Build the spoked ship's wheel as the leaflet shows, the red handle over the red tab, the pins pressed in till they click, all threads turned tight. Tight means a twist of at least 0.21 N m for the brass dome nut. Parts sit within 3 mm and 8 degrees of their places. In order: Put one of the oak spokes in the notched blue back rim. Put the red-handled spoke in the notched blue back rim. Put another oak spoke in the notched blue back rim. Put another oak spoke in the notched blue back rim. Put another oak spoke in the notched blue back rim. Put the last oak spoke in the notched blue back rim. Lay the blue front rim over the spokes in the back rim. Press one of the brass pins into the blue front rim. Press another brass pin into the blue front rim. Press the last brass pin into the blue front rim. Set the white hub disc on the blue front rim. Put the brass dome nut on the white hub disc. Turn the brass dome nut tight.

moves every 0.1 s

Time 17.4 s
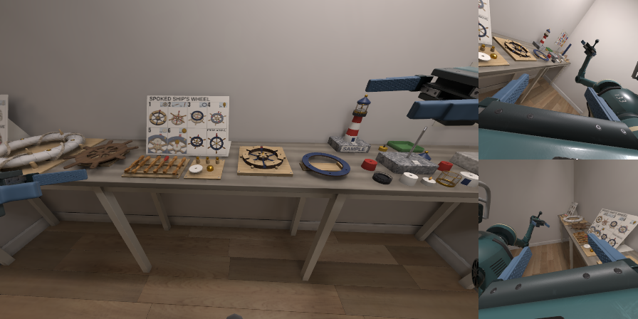C530 R554509318402507516515486598110e610575280 L425540304592507538537460416110e386598241

hold
R500498500 L500498500
R500493500e500493500 L500493500e500493500
R500486500e500486499 L500486500e501486500
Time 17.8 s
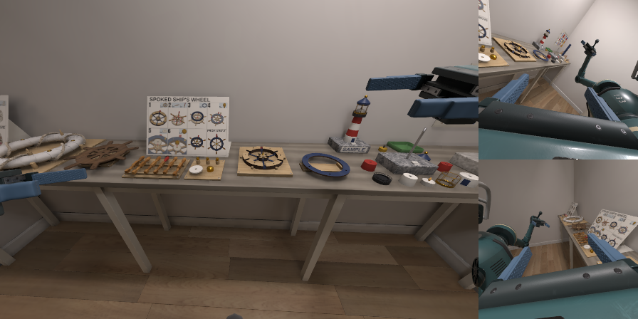C530 R554508318402507516515486598110e610575280 L425539304592507538537460416110e386598241

R500480500e500480500 L500480500e500480500
R500476500e501476502 L500475500e498477501
R500473500e501474502 L500473500e497475502
R500476500e500477501 L500477500e499477501
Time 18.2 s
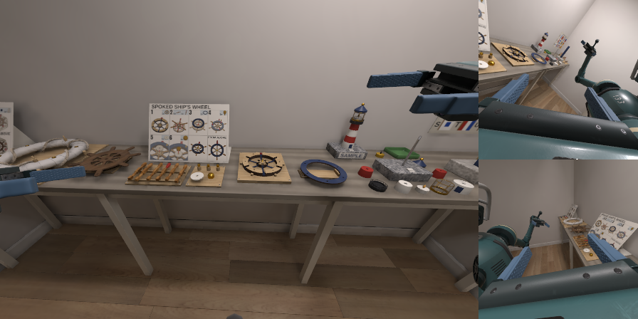C530 R556505317402507516515486598110e612573280 L427537304593507537537460416110e387596242

R500479500e500480500 L500480500e500479499
R500481500e500481499 L500481500e501480499
R500479500e500479500 L500478500e500479500
R500479500e500479500 L500479500e500479500
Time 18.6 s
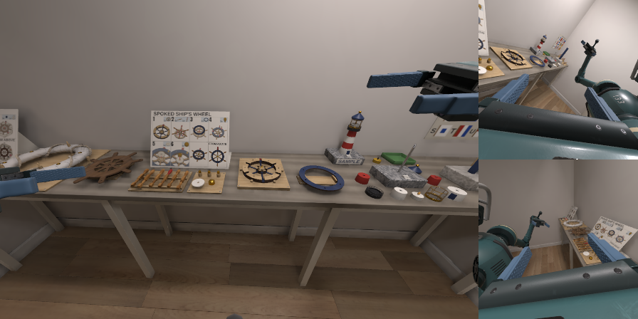C531 R554508316402507516515486598110e610575279 L425539303592507537537460416110e385598240

R500479500e500479500 L500479500e500479500
R500479500e500479500 L500479500e500479500
R500480500e500480500 L500480500e501480500
R500481500e500481499 L500482500e502481499
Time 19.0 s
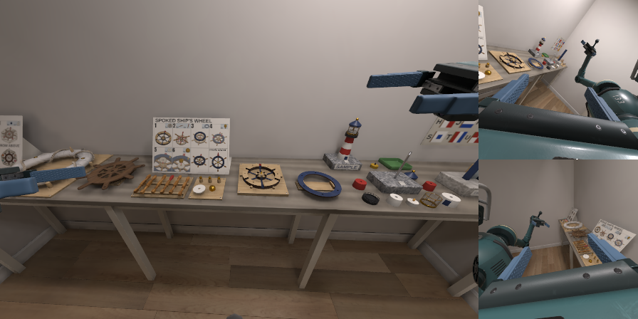C532 R558506316402507517516486598110e614573278 L428537303593507537536460416110e388596241

R500485500e499484497 L500485500e504483497
R500492500 L500491500e503489498
R500498500
hold
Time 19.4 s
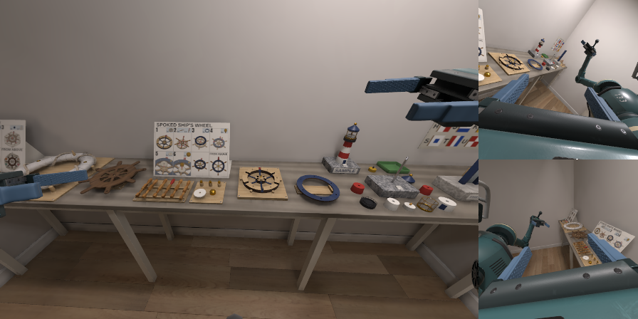C531 R555514313402507517516486598110e611580275 L426545300593507537536460416110e387603238

hold
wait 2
L500500500 B501499500
B504496501
B507492503
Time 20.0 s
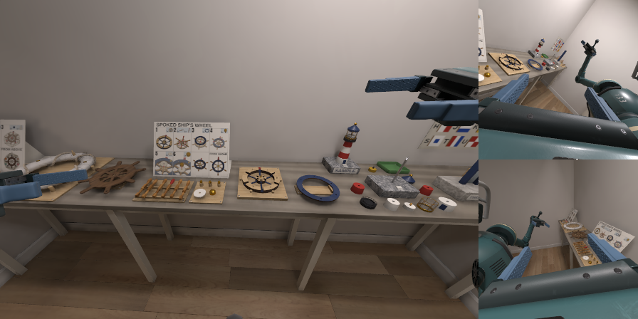C531 R555514313402507517516486598110e612580275 L426545301593507537536460416110e387603238

B511487505
B516483506
B520479507
B523475509
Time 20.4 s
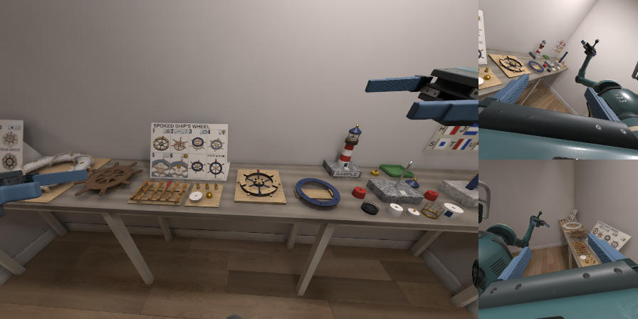C531 R559511315402507517516486598110e615577277 L430542304593507536536460416110e390600241

B525472510
B528469511
B531467511
B532466512
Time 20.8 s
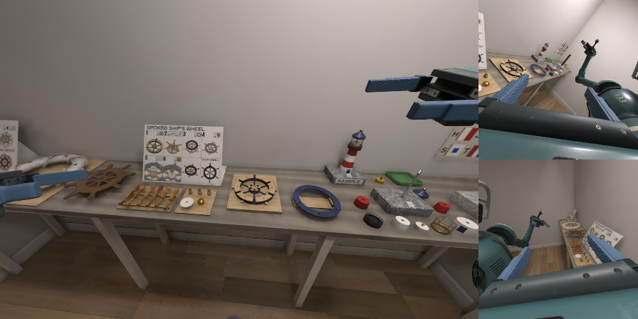C530 R558506321402507516515486598110e614572283 L429537308592507537537460416110e390595245

B534464513
B535463513
B535462513
B535462513
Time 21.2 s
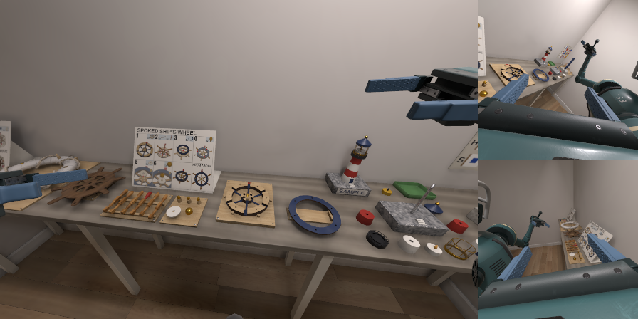C531 R554511321401507515514486598110e611576283 L425542306592507539538460417110e387599242

B535462513
B534464513
B533465513
B530468512
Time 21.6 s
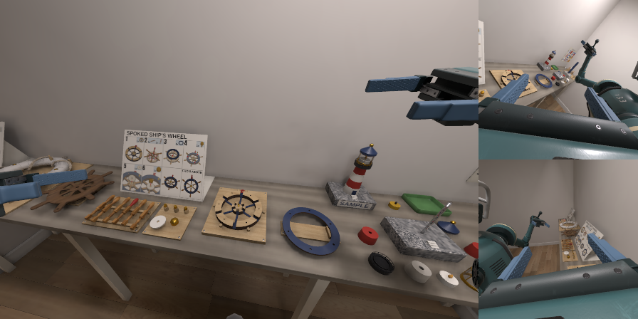C530 R557511318402507516515486598110e613576281 L428542305593507537537460416110e389599242

B528470511
B525473509
B522475508
B519479507
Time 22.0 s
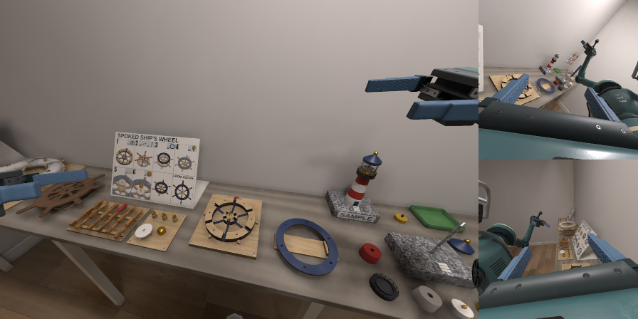C530 R561507316402507516515486598110e616573278 L431538303593507537537460416110e392595241

B515483506
B511488504
B507492503
B504496502
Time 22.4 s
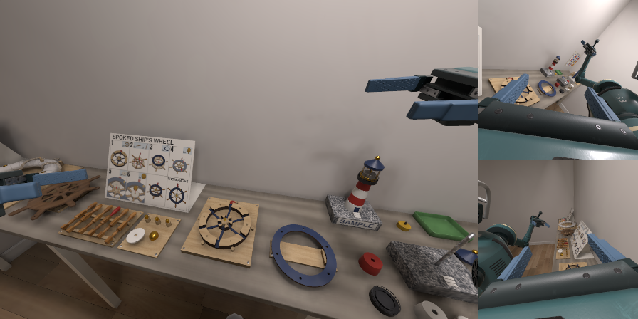C530 R556510315402507518516486598110e612576277 L427541304593507536536460416110e387599242

hold
hold
hold
hold
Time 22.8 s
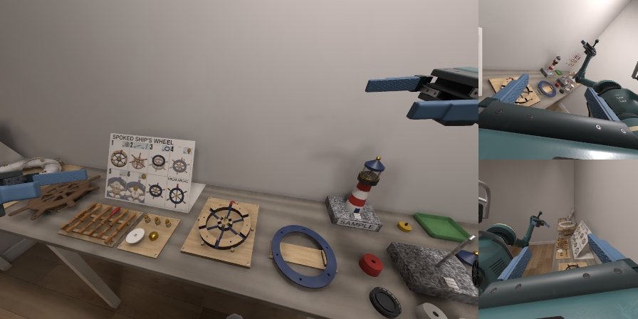C530 R556510315402507518517486598110e612576276 L427541304593507536536460416110e387599242

hold
L494505503500499502460
L487510508500497504460
L476518514500494507460
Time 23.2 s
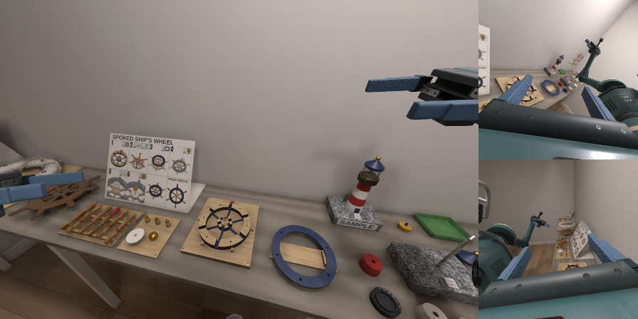C530 R556510315402507518517486598110e612576276 L423544306592510539540462417093e386598241

L467525519500492510460
L461530523500490512460
L460531524499490513460
L459532525498489514460
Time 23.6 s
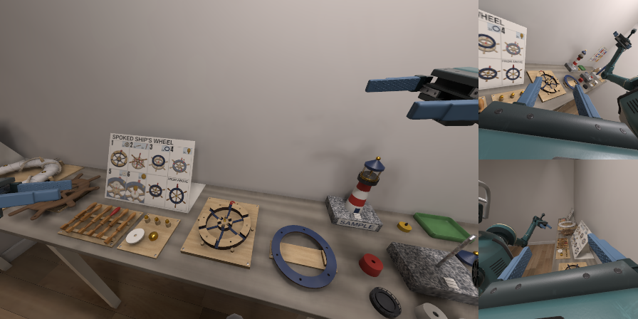C530 R556510315402507518517486598110e612576276 L406557316582526551557470424057e384596239

L459532525497489514460
L459532524496488513500
L459532524496488513500
L459532524495488513500
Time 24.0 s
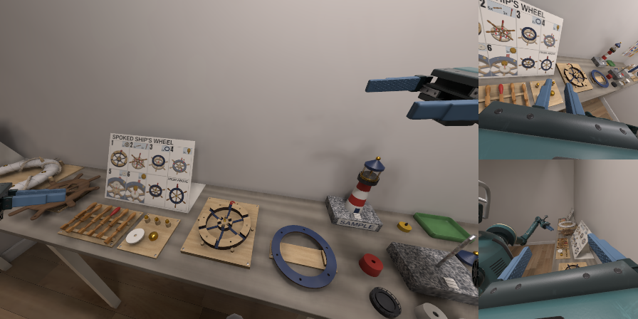C530 R556510315402507518517486598110e612576276 L389571326566544561574479436022e380591238

L459531525494487513500
L459531525494487512500
L460530524494487512500
L460530524493487511500e494489509
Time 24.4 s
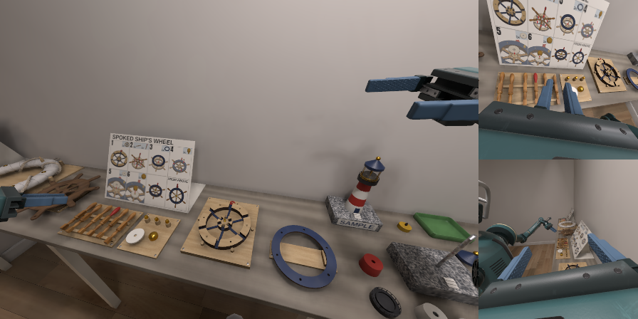C530 R556510315402507518517486598110e612576276 L371584337545560567587488452022e376586239

L460530524492486511500
L462530523492486510500
L463529522492487510500
L468529520493489508500
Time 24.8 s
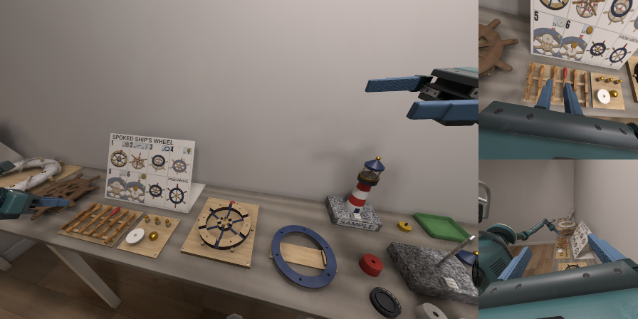C530 R556510315402507518517486598110e612576276 L357596345526572565595495468022e374580245

L473527517494490506500
L482525512496493504500
L491520507498496503500
L497513503
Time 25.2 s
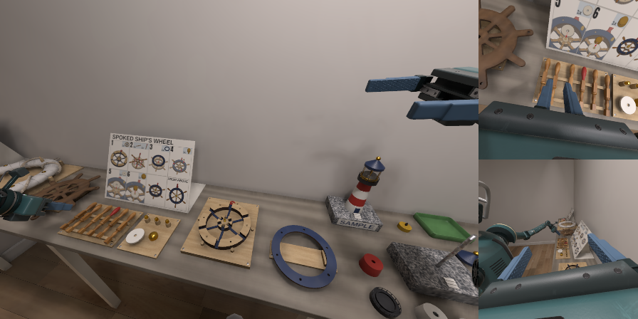C530 R556510315402507518517486598110e612576276 L349607350514577562598500478022e375579250

L499507501
L500503501500499500500
hold
hold
hold
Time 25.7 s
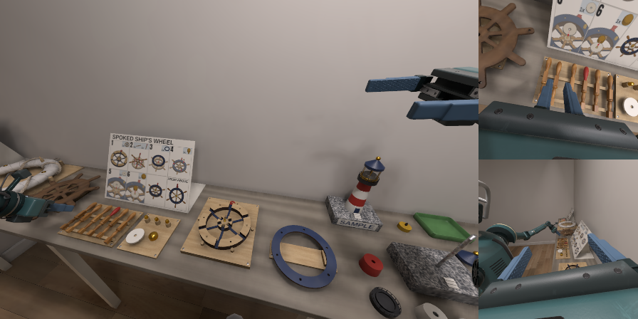C530 R556510315402507518517486598110e612576276 L348608350513577562598500479022e375580251

hold
L500507499e503506500
L500516498
L500527498
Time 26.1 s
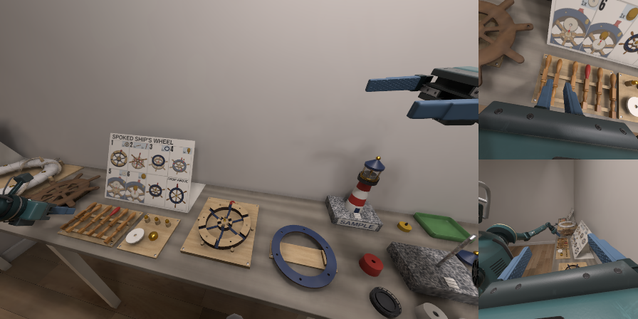C530 R556510315402507518517486598110e612576277 L348611350513577562598500479022e376582250

L499532498500501500500
L499532498500501500500
L499526498
L500520499
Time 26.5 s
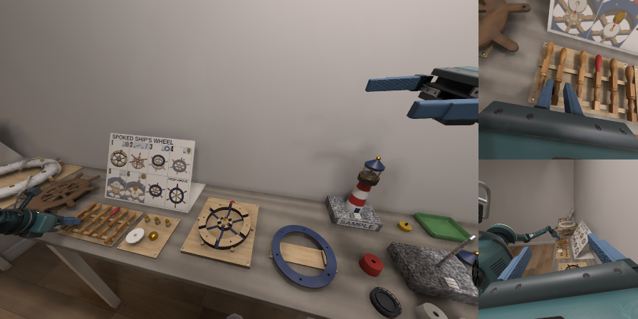C530 R556510315402507518517486598110e612576277 L348625349514577562598500478022e378586250

L500514500
L500507500
hold
hold
L500500500500500500478
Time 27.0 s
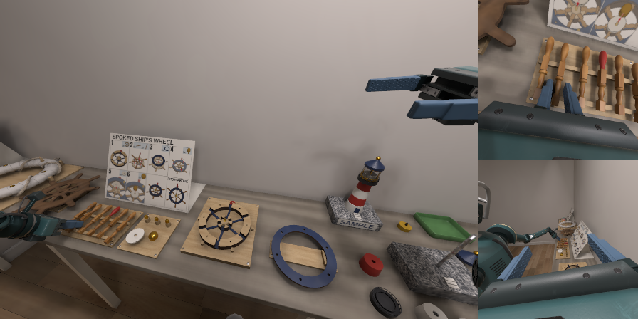C530 R556510315402507518517486598110e612576277 L348628349514577562598500478022e379587250

hold
hold
hold
hold
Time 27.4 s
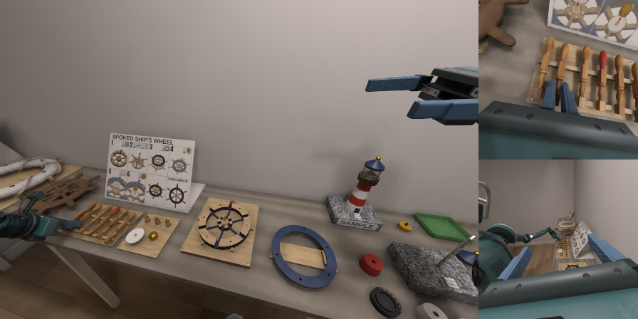C530 R556510315402507518517486598110e612576277 L348628349514577562598500478011e379587250

hold
L500492500
L501483500
L506475498500498500500e497497493
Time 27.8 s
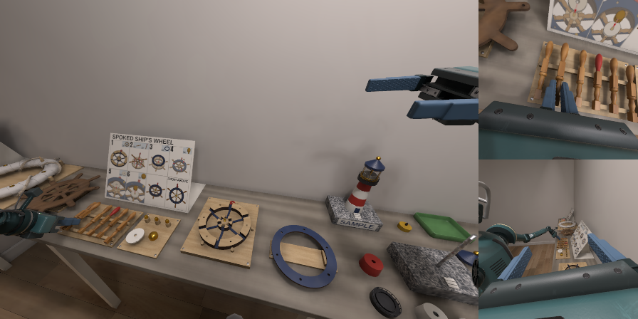C530 R556510315402507518517486598110e612576276 L348624349514577562598500478011e378586250

L514472497500496500500
L526476494500494500500
L537483491500491500500
L544491489500489499500
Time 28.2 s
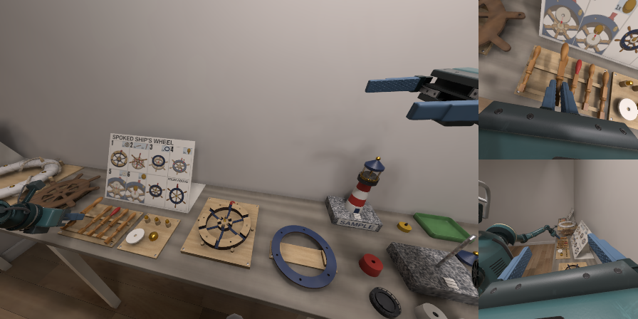C530 R556510315402507518517486598110e612576276 L361614346506577563599501490011e377587241

L549495489500488499500e508515480
L551498489500488499500
L551498489500488499500
L551499490500488500500
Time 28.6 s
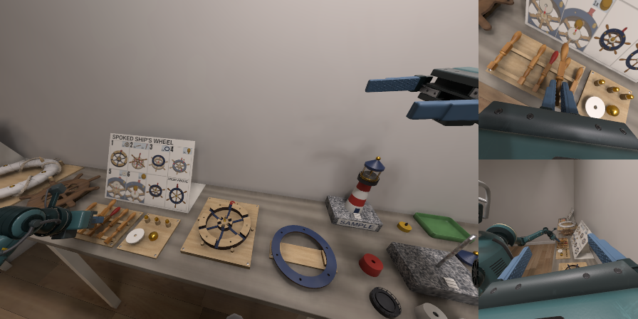C530 R556510315402507518517486598110e612576276 L382613341495577563600500508011e381593235

L551499491500487500500
L551499491500487499500
L551498492500488499500e523521516
L551499493500488499500e525520522
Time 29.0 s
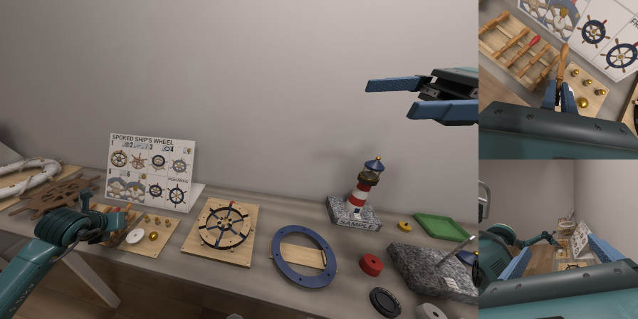C530 R556510315402507518517486598110e612576276 L404613337483577561596500526011e388601238

L551498494500488499500e515508527
L550498496499488500500e493486536
L547499497499489500500e482469546
L546501497499489499500e491469552
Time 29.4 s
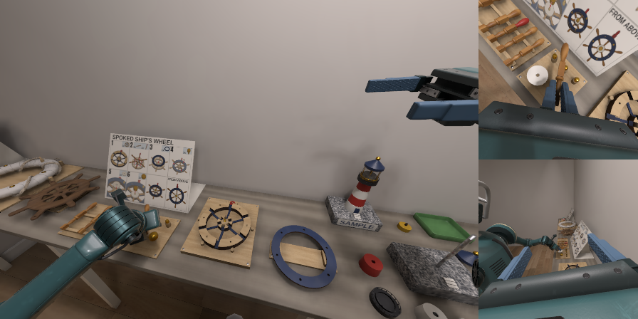C530 R556510315402507518517486598110e612576276 L423612335473577558591501541011e389597253

L548501499499489499500e509477556
L549499504499488499500e526486557
L550499510499488499500e539492555
L549500517499490499500e543491550
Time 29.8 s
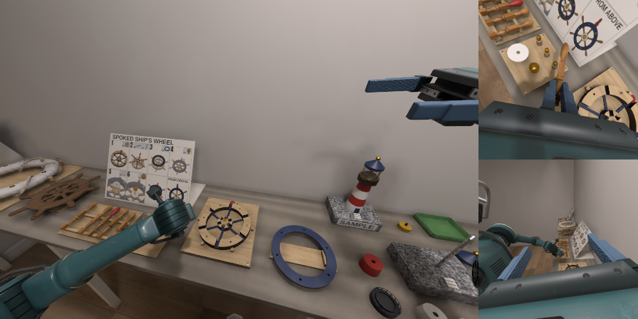C530 R556510315402507518517486598110e612576276 L444612337464577552582500557011e399591277

L546500524499491500500e543483546
L544499528500492500500e542477542
L543499529500492499500e542474537
L540501527500493499500e541473531
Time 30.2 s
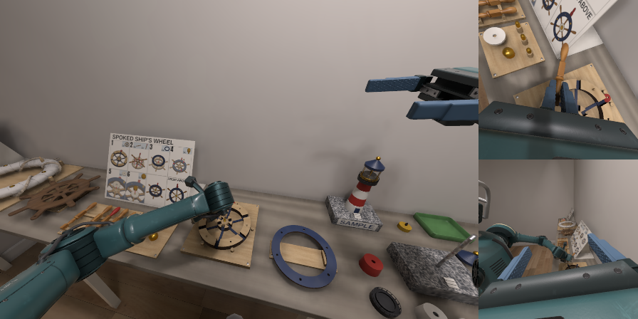C530 R556510315402507518517486598110e612576276 L465611350456577546573500569011e418582295

L537502525500494499500e540475524
L528506519500495499500e533481516
L520511513500497499500e523487510
L510511507e512491506
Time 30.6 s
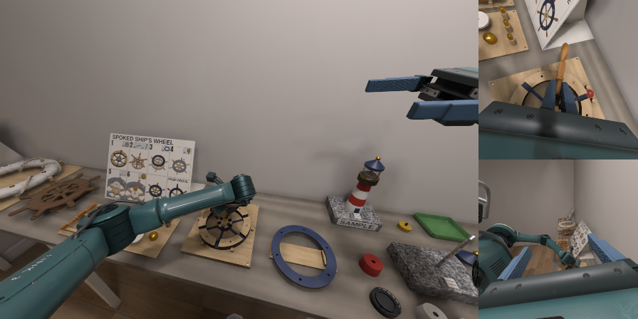C530 R556510315402507518517486598110e611576276 L475614357453577543568500573011e432573303

L503508502e504495503
L500504500500500500500
hold
hold
hold
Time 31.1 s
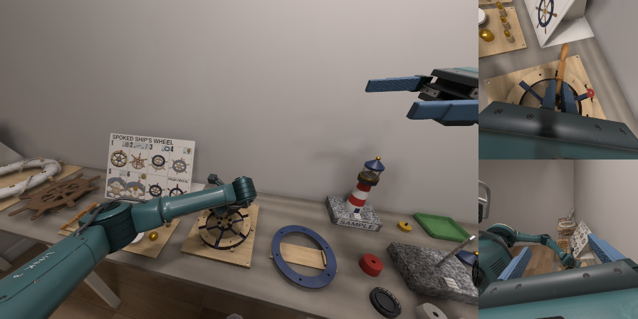C530 R556510315402507518517486598110e612576276 L476616357453577543568500573011e433572304

hold
L500504500
L499508501e500498501
L499512501500499501500e502493503
L498512501e502493503
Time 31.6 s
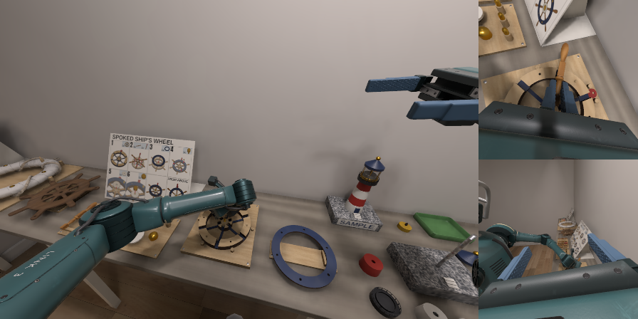C530 R556510315402507518517486598110e612576276 L476619357453577543568500574011e433571304

L499511500e502495502
L500509500500500500500e501496501
L500507500e502496502
L500505500e501496502
